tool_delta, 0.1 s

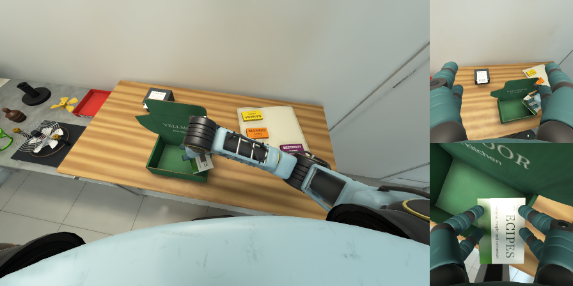R -61 511 259, -13 95 30, 95 3 31, 44, tips 19 -30 131, 19 30 131, -19 34 131, -19 -34 131. L -347 85 218, 40 39 83, 92 -13 -38, 112, tips 19 66 131, 19 -66 131, -19 -66 131, -19 66 131. Base. Head -5 60. Camera 647, 0 87 49, 100 0 0

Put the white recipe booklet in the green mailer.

R523453517490505520501t500500500i500500500m500468490r500532490 L500500500500500500500i500500500m500500500r500500500 B500500500
